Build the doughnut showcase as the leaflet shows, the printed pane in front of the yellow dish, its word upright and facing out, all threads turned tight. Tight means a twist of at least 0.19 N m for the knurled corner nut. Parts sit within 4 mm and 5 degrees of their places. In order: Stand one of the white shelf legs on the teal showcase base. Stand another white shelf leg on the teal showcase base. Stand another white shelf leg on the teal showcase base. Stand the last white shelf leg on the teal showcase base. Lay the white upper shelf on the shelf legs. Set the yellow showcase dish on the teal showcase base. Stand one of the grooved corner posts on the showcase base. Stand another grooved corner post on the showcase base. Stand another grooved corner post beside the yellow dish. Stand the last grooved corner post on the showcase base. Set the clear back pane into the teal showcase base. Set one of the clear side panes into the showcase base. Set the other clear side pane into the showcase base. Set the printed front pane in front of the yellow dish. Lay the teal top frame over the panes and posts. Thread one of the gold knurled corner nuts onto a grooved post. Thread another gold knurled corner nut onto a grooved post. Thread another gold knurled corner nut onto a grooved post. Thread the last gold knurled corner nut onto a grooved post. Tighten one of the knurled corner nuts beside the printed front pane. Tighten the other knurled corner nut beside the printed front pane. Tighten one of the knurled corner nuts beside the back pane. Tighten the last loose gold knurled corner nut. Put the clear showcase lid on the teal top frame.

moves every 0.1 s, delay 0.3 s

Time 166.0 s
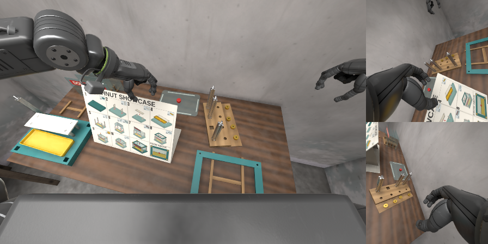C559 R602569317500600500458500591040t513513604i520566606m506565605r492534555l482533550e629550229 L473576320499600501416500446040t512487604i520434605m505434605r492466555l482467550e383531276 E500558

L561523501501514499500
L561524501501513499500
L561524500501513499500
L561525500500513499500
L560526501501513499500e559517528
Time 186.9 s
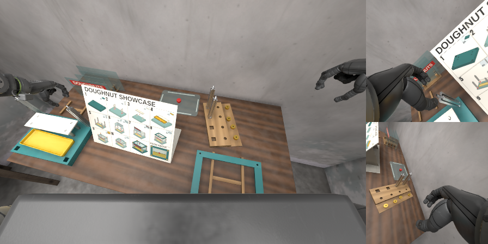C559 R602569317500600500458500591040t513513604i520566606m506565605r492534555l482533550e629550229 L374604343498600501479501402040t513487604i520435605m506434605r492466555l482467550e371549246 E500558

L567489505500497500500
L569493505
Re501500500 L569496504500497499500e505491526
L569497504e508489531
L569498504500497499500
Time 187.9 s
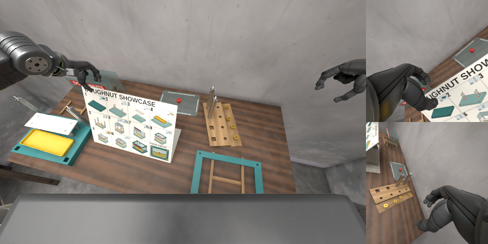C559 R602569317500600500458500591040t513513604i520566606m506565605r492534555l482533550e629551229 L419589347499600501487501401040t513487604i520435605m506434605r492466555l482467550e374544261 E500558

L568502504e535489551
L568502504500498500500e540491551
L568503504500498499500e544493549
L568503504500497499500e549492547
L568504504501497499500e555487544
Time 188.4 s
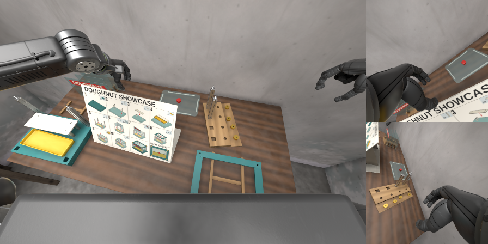C559 R602569317500600500458500591040t513513604i520566606m506565605r492534555l482533550e629551229 L448589349499600500491500400040t513487604i520435605m506434605r492466555l482467550e384539281 E500558

L568504504501497499500e561481540
L568505504501497499500e566477535
L567505504e569475529
L567505504500497500500e571484525
L566506504e568496521
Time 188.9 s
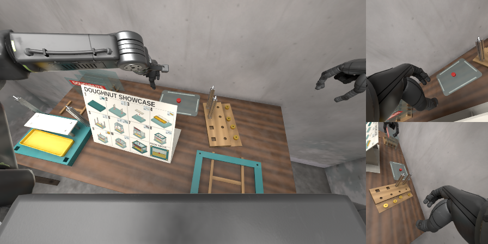C559 R602569317500600500458500591040t513513604i520566606m506565605r492534555l482533550e629551229 L476591351499600500495500400040t513487604i520435605m506434605r492466555l482467550e404535299 E500558

L567507504501497500500e566509518
L566508505501497499500
L567509505501497499500
L566510505
L565514504501498499500e564530501
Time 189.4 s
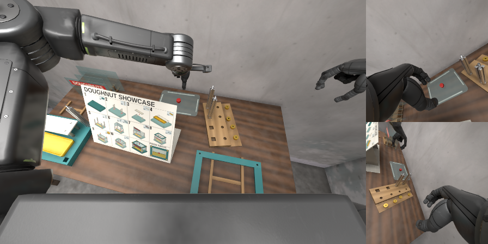C559 R602569317500600500458500591040t513513604i520566606m506565605r492534555l482533550e628551229 L503594353499600500499500400040t513487604i520435605m506434605r492466555l482467550e432529310 E500558

L556523503501497499500e555542498
Re500497500 L543532502e545549495
L525536501500498499500e528546496
L511534500e516538497
L501524500
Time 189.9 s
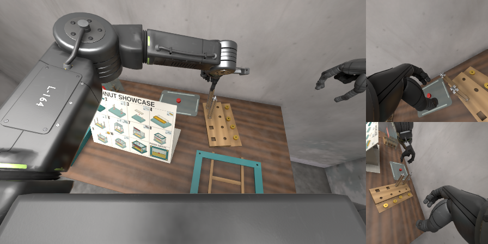C559 R602569317500600500458500591040t513513604i520566606m506565605r492534555l482533550e628551229 L530599356499600500503500400040t513487604i520435605m506434605r492466555l482467550e458539312 E500558

hold
hold
hold
hold
L499499499
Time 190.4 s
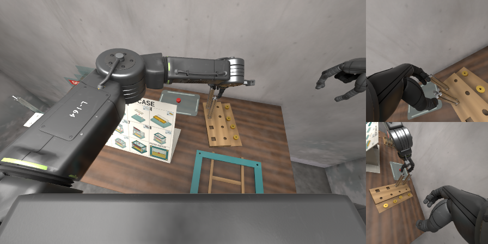C559 R601569317500600500458500591040t513513604i520566606m506565605r492534555l482533550e628550229 L537610356500600499504499400040t513487604i520435605m506434605r492466555l482467550e466552311 E500558

hold
hold
L497499499
hold
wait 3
L499509499501500500500e501512498
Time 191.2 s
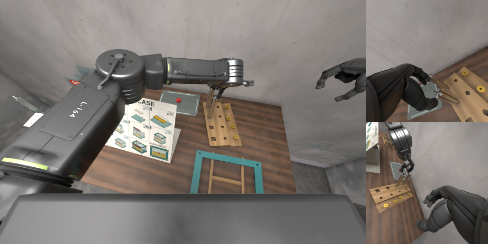C559 R601569317500600500458500591040t513513604i520566606m506565605r492534555l482533550e628550229 L537610356500600500504500400040t513487604i520435605m506434605r492466555l482467550e465553311 E500558

L500519499e504520497
L500528499e503526495
L500531499e503528494
L499529499e503528494
L499526499e503524494
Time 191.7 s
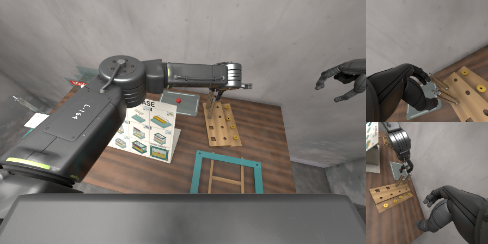C559 R602570317500600500458500591040t513513604i520566606m506565605r492534555l482533550e628550229 L537615357500600500504500400040t513487604i520435605m506434605r492466555l482467550e465556311 E500558

L499517499
hold
hold
hold
hold
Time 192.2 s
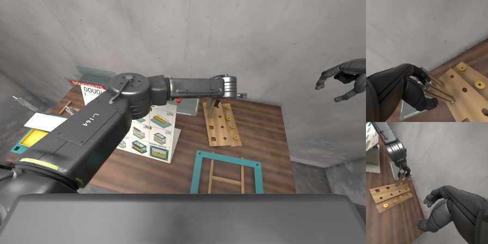C559 R601569317500600500458500591040t513513604i520566606m506565605r492534555l482533550e628550228 L537625357500600500504500400040t513487604i520435605m506434605r492466555l482467550e466566309 E500558

L498491499
L498482499
L499475499
L499472498
L499472498
L499472499
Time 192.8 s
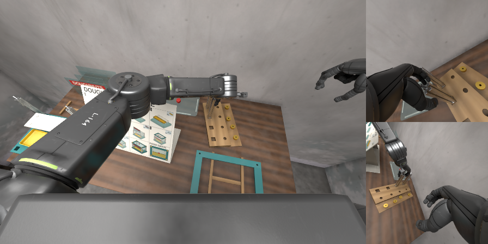C559 R601569317500600500458500591040t513513604i520566606m506565605r492534555l482533550e628550229 L537622357500600501504501400040t513487604i520435605m506434605r492466555l482467550e466565309 E500558

L499474499
L499478499
L499485498
hold
hold
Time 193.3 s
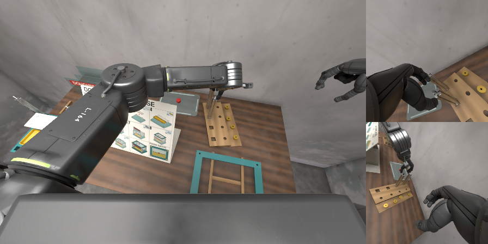C559 R602569317500600500458500591040t513513604i520566606m506565605r492534555l482533550e628550229 L537612357500600501504501400040t513487604i520435605m506434605r492466555l482467550e465560311 E500558

hold
hold
L496499500500505500500
L493499501500510500500e487496503
L489499502501516500500
L487499502500520500500
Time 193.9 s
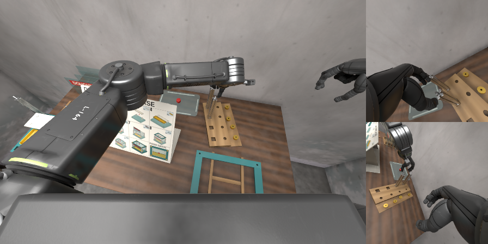C559 R601569317500600500458500591040t513513604i520566606m506565605r492534555l482533550e628550229 L537609356500600500504500400040t513487604i520435605m506434605r492466555l482467550e464559311 E500558

L485499502500522500500
L485498503500522500500
L485498503500523500500
L486498503500523500500
L486498503500523500500
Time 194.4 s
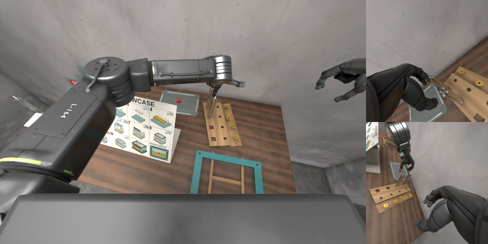C559 R601569317500600500458500591040t513513604i520566606m506565605r492534555l482533550e628550229 L533609358500600501480501402040t513487604i520435605m506434605r492466555l482467550e456557313 E500558

L485498504500523499500e476499500
L485499504500523499500e479497500
L485499504500523500500
L485498503500522500500
L485498503500522500500
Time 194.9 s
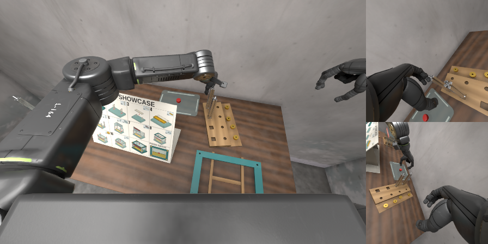C559 R602569317500600500458500591040t513513604i520566606m506565605r492534555l482533550e628550229 L528608359500600501453501412040t513487604i520435605m506434605r492466555l482467550e445557313 E500558

L486498503500523500500
L486499503500523500500
L486498504500523500500
L486498503500523500500
L486499503500522500500
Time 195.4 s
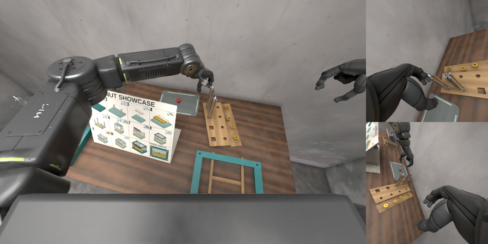C559 R602570317500600500458500591040t513513604i520566606m506565605r492534555l482533550e628550228 L522608361500600501425500434040t513487604i520435605m506434605r492466555l482467550e437557313 E500558

L486499503500521499500
L488499502500518500500
L491499501500514500500
L494499500500509500500
hold
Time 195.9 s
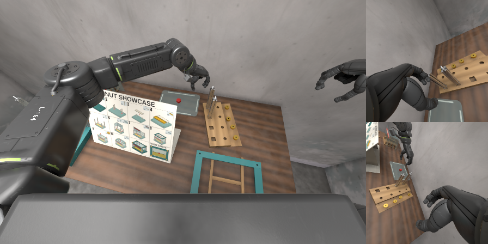C559 R602569317500600500458500591040t513513604i520566606m506565605r492534555l482533550e628550228 L517608363500600501408501461040t513487604i520435605m506434605r492466555l482467550e434559312 E500558

L498499499
hold
hold
B500502495
B500507482
B501514464
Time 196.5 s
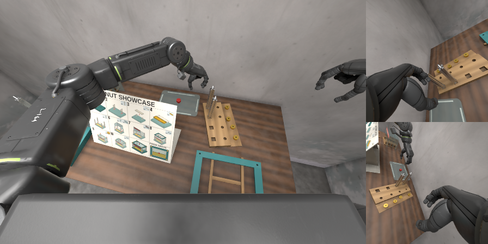C559 R602569317500600500458500591040t513513604i520566606m506565605r492534555l482533550e628550228 L515608363500600501405501470040t513487604i520435605m506434605r492466555l482467550e434561312 E500558

B501521448
B501525438
B501525437
B502522444
B501516457
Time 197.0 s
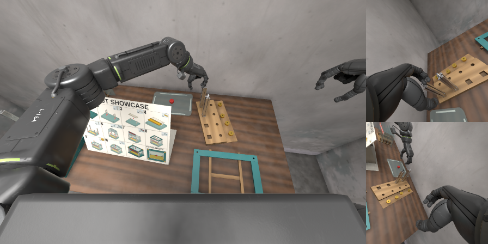C559 R601570317500600500458500591040t513513604i520566606m506565605r492534555l482533550e629550231 L515608363500600501405500470040t513487604i520435605m506434605r492466555l482467550e432561310 E500558

B501509476
hold
hold
hold
hold
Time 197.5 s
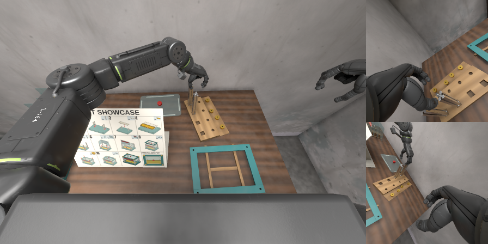C559 R602569317500600500458500591040t513513604i520566606m506565605r492534555l482533550e629550229 L516608363500600501405500470040t513487604i520435605m506434605r492466555l482467550e435561312 E500558

hold
hold
hold
hold
hold
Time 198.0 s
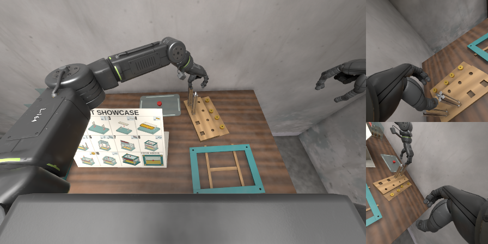C559 R602569317500600500458500591040t513513604i520566606m506565605r492534555l482533550e628550228 L515608363500600501405501470040t513487604i520435605m506434605r492466555l482467550e434561312 E500558

hold
L497506499
L496513499
L496513499
hold
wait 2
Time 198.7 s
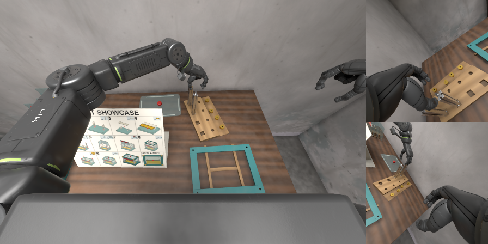C559 R602569317500600500458500591040t513513604i520566606m506565605r492534555l482533550e628550228 L515610363500600501405500470040t513487604i520435605m506434605r492466555l482467550e434562312 E500558

hold
L499509499
L499518499
L499527499
L499530499
L499529499
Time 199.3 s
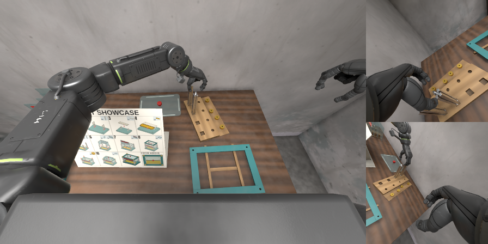C559 R602569317500600500458500591040t513513604i520566606m506565605r492534555l482533550e628550228 L514612363500600501405501470040t513487604i520435605m506434605r492466555l482467550e434563311 E500558

L499525499
L498516499
L499508499
hold
hold
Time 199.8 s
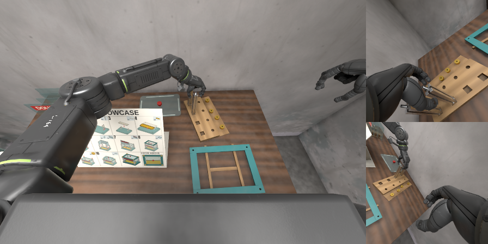C559 R602569317500600500458500591040t513513604i520566606m506565605r492534555l482533550e628550228 L514624363500600500405500470040t513487604i520435605m506434605r492466555l482467550e436570310 E500558

hold
Lt500497500i500502500m500502500
Lt500495500i500505500m500505500
hold
Li500504500m500504500
Lt500497500i500504500m500504500
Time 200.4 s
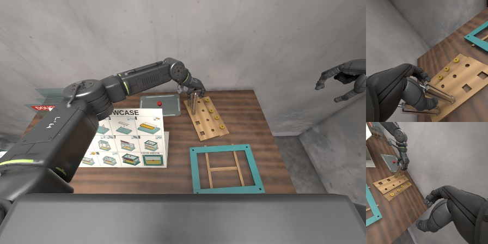C559 R602569317500600500458500591040t513513604i520566606m506565605r492534555l482533550e628550228 L514626364500600501405500470038t513486604i520436605m506435605r492466555l482467550e436571310 E500558

Li500504500m500504500
Lt499497500i500504500m500504500
Lt499497500i500504500m500504500
Li500504500m500504500
Lt500497500i500504500m500504500
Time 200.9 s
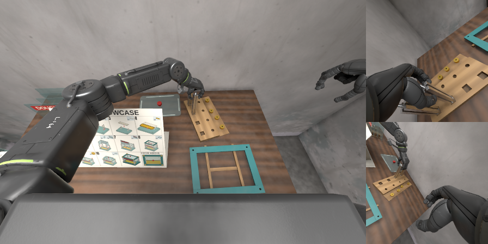C559 R602569317500600500458500591040t513513604i520566606m506565605r492534555l482533550e628550228 L514626364500600501405500470026t513481604i520443605m506442605r492466555l482467550e436571310 E500558

Lt500497500i500504500m500504500
Lt500497500i500504500m500504500
Lt500501500i500499500m500505500
Lt501495499i499502499m500502499
Lt502487497i499505498m499504498r500500498l500500498
Lt502478493i499509497m499507496
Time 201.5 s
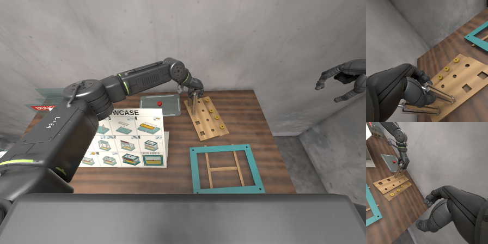C559 R602569317500600500458500591040t513513604i520566606m506565605r492534555l482533550e628550228 L514626364500600501405500470018t512478604i520448605m506448605r492466555l482467550e436571310 E500558

L499498499i499510497m499508496r500500497
L499491498i498511497m500510496l501500498
L499483499r500500498
L498473499r500500498l501500498e496484504
L498466499t502480493r500500498l500500498
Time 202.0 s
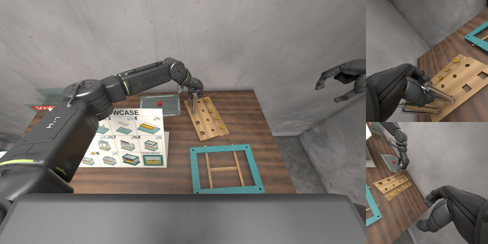C559 R602569317500600500458500591040t513513604i520566606m506565605r492534555l482533550e628550228 L514626364500600501405500470015t513476604i520448605m505449605r492466553l482467548e436571310 E500558

L498458498
L499453498r500500498l500500498
L499456499
L499465499
L499478499
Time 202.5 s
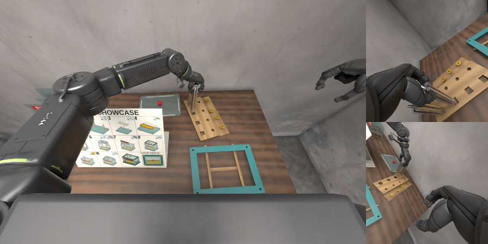C559 R602569317500600500458500591040t513513604i520566606m506565605r492534555l482533550e628550228 L514616363500600501405501470015t513476604i519449606m506449605r492466550l482467546e434565311 E500558

Lr500499499l500499499
hold
hold
hold
Lr499499499l500499499 B500502503
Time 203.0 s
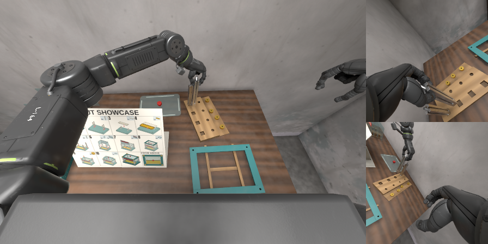C559 R602569317500600500458500591040t513513604i520566606m506565605r492534555l482533550e628550228 L514603364500600501405501470014t513476604i519449606m506449605r492466548l482467544e433559312 E500558

B500510514
B500521529
B500532544
B499541556
B499549566
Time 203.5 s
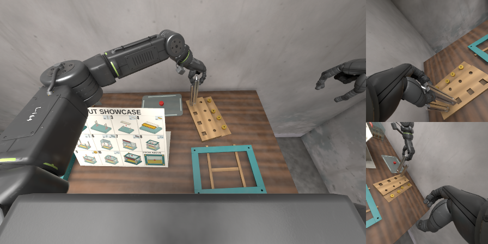C559 R601570317499600500458500591040t513513604i520566606m506565605r492534555l482533550e627550227 L513603364500600501405500470015t513476604i519449606m506449605r491465547l482465543e433559313 E500558

B498553572
B498555576
B498555576
B498552572
B498546564
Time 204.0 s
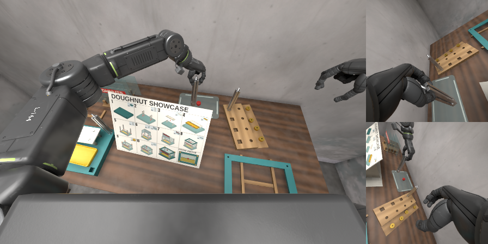C559 R601569317500600500458500591040t513513604i520566606m506565605r492534555l482533550e632550224 L514603363500600501405501470014t513476604i519449606m506449605r491465547l482465543e438559313 E500558

B499539553
B500530540
B500519526
hold
hold
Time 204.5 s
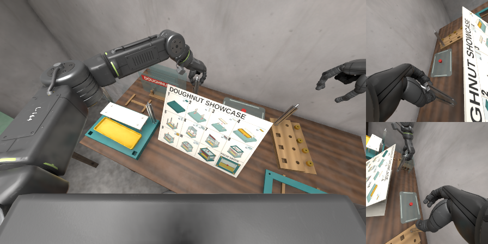C559 R602569317500600500458500591040t513513604i520566606m506565605r492534555l482533550e632550226 L515603363501600501405501470014t513476604i519449606m506449605r491465547l482465543e438559312 E500558

hold
Lt501481494m498510495r500499500
hold
hold
hold
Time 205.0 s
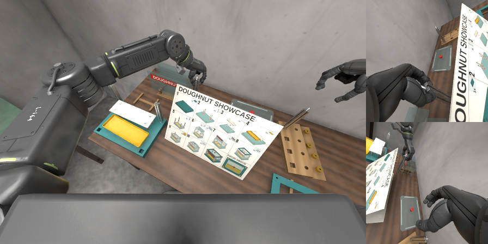C559 R602570317500600500458500591040t513513604i520566606m506565605r492534555l482533550e628550228 L514603363500600501405500470014t513476604i519449606m506449605r491465547l482465543e433559312 E500558

hold
hold
hold
hold
hold
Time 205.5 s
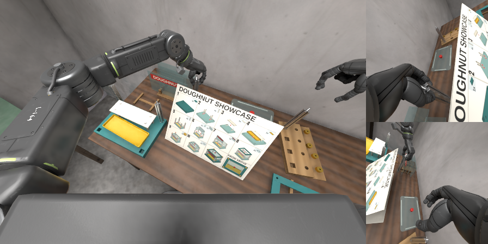C559 R602569317500600500458500591040t513513604i520566606m506565605r492534555l482533550e629550228 L514603364500600501405501470015t512476604i519449605m504449605r491464547l482465543e433559312 E500558

L484498502500498500500
L470496506500495500500
L452494509500492500500
L441493510500490499500
L434493509500490499500e456496486
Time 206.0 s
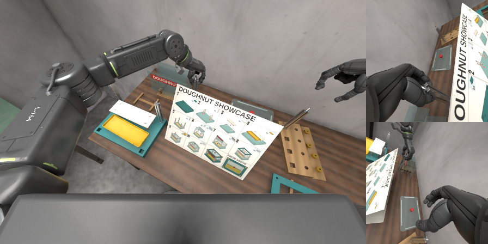C559 R602569317500600500458500591040t513513604i520566606m506565605r492534555l482533550e628550228 L512603364500600501405500469015t512476604i519449605m504449605r491464547l482465543e433559312 E500558

L432493508499489499500
L432492506499489500500
L432493504499489500500
L432493500499489500500
L431494498499489500500e460497473
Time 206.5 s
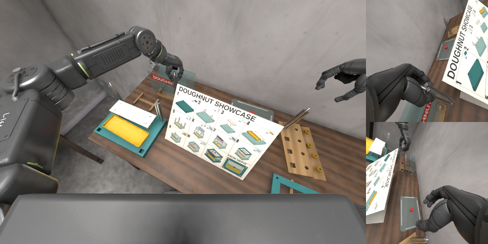C559 R602569317500600500458500591040t513513604i520566606m506565605r492534555l482533550e629550228 L489600368501600501410501456015t512476604i519449605m504449605r491464547l482465543e417558307 E500558

L431494494499489500500m500509496e461495471
L431493492500489499500e462494469
L432494489500489499500
L432494486499489499500
L434495483499489500500
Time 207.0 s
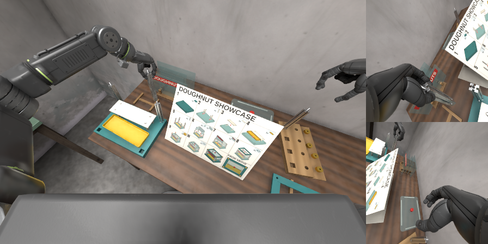C559 R602569317500600500458500591040t513513604i520566606m506565605r492534555l482533550e629550228 L461598368502600500418501443015t512476604i519449605m504449605r491464547l482465543e399557297 E500558

L434495480499489500500
L435496477499489500500
L436496474499489499500
L437496472499489500500
L438497469499489500500
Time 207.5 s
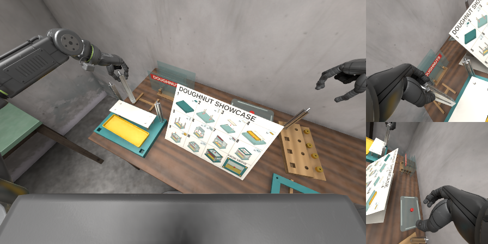C559 R602569317500600500458500591040t513513604i520566606m506565605r492534555l482533550e629550228 L434596362503600500428502430015t512476604i519449605m505449605r491464547l482465543e385555282 E500558

L440498467500489500500
L441499465500489499500
L443501462500489499500
L445504461499489499500
L451513462499489500500
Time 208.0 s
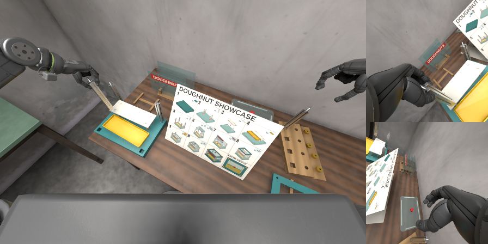C559 R602569317500600500458500591040t513513604i520566606m506565605r492534555l482533550e629550229 L408595351504600500440502420015t512476604i519449605m505449605r491464547l482465543e375553263 E500558

L459523467499489500500
L477538478499492500500
L494548490500494500500
L505547499500497500500
L508538502
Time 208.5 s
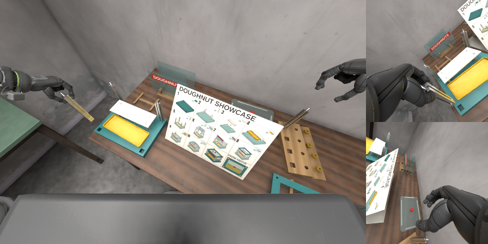C559 R602569317500600500458500591040t513513604i520566606m506565605r492534555l482533550e629550229 L388600337505600500453503412015t512476604i519449605m505449605r491464547l482465543e371549245 E500558

L507523501
hold
hold
hold
hold
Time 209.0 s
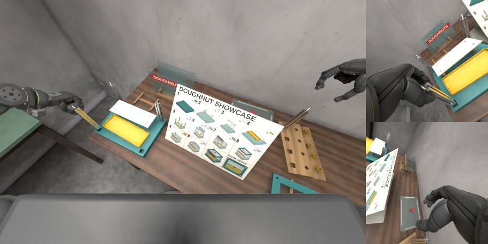C559 R602569317500600500458500591040t513513604i520566606m506565605r492534555l482533550e629550229 L389616336505600500457502410015t512476604i519449605m505449605r491464547l482465543e371551245 E500558

hold
hold
L500499499
L501499499
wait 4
L500500499
L500502499500500501500t501481493i499511495m500508496
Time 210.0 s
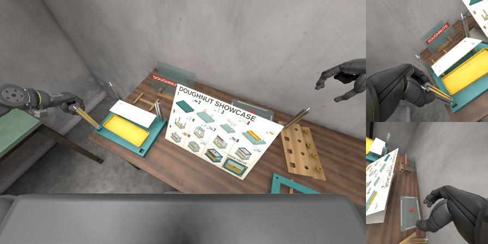C559 R602569317500600500458500591040t513513604i520566606m506565605r492534555l482533550e629550229 L390616336505600500457502410015t512476604i519449605m505449605r491464547l482465543e371551245 E500558

L500503498499499501500
L500504498499499502500
L501503498
L501503499
L501503499
L500503499
